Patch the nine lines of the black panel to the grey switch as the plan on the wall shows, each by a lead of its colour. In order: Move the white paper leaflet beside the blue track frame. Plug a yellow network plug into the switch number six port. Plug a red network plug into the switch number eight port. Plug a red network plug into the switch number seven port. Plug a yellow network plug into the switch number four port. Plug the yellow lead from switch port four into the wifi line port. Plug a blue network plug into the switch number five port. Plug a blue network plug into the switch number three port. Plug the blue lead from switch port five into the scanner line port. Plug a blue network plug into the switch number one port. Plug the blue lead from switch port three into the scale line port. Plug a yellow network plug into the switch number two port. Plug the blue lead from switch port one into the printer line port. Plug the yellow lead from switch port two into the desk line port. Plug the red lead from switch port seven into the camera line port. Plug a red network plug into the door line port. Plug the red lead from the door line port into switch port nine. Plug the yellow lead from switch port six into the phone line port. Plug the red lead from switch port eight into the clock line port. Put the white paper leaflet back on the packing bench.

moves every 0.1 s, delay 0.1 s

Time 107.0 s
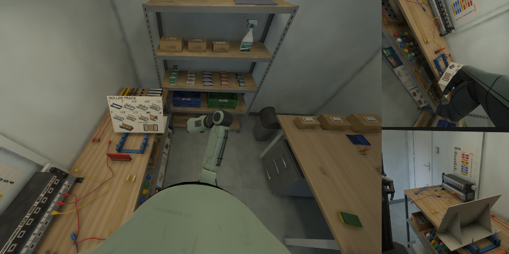C551 R505662374504586551400505500017t520531649i520581650m508552590r487548579e511659283 E502551

B500500514
B500500519
B500500523
R499500500 B500500528
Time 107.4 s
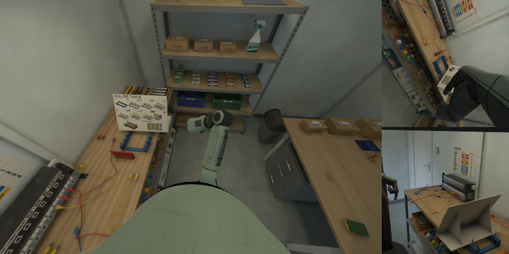C551 R505662374504586551400505500017t520531649i520581650m508552590r487548579e511659283 E502551

B500500532
B500500536
B500500540
B500500544
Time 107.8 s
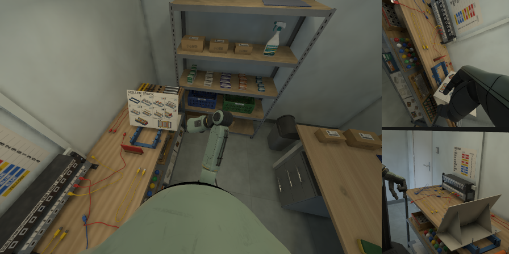C551 R505662374504586551400505500017t520531649i520581650m508552590r487548579e512659282 E502551

B500500548
R499500500 B500500552
B500500555
B500500557
